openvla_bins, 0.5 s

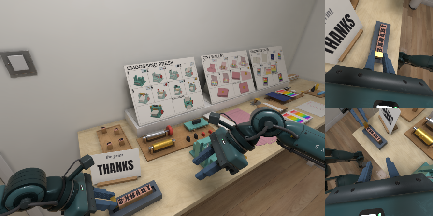R 103 168 441, -64 66 39, 3 -49 87, 40. L -147 263 446, 58 49 64, 48 43 -76, 21. Base. Camera 517, 0 -87 -49

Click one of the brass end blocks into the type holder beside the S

128 128 128 128 128 128 92 128 136 132 128 128 128 27 128 128 128
